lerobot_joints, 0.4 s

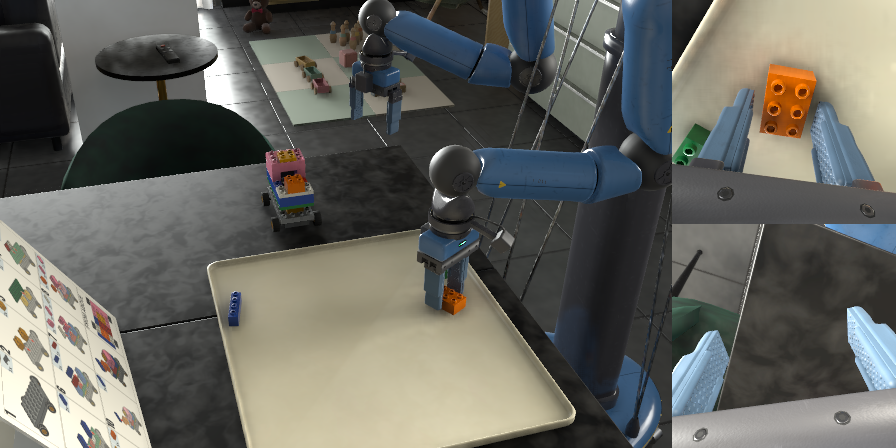R joints 29 -19 130 0 -111 -59, 283 -328 839, 1 -1 -100, -50 87 -1, 94. L joints -3 -17 117 0 -100 -57, 327 203 775, 0 0 -100, 87 50 0, 46. Torso joints 673. Base. Camera 747 1131 1542, -21 -82 -53, -97 26 -1
{"right_j1.pos": 29.1, "right_j2.pos": -18.6, "right_j3.pos": 129.9, "right_j4.pos": 0.0, "right_j5.pos": -110.6, "right_j6.pos": -58.7, "right_grip.pos": 100, "left_j1.pos": -3.0, "left_j2.pos": -17.3, "left_j3.pos": 117.3, "left_j4.pos": 0.0, "left_j5.pos": -99.7, "left_j6.pos": -57.1, "left_grip.pos": 49, "t1.pos": 673.1, "forward.pos": 0.0, "left.pos": 0.0, "turn_left.pos": 0.0}

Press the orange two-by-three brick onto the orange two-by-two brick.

{"right_j1.pos": 29.0, "right_j2.pos": -18.5, "right_j3.pos": 129.9, "right_j4.pos": 0.0, "right_j5.pos": -110.6, "right_j6.pos": -58.7, "right_grip.pos": 100, "left_j1.pos": -2.9, "left_j2.pos": -17.3, "left_j3.pos": 116.6, "left_j4.pos": 0.0, "left_j5.pos": -99.1, "left_j6.pos": -57.1, "left_grip.pos": 7, "t1.pos": 673.1, "forward.pos": 0.0, "left.pos": 0.0, "turn_left.pos": 0.0}
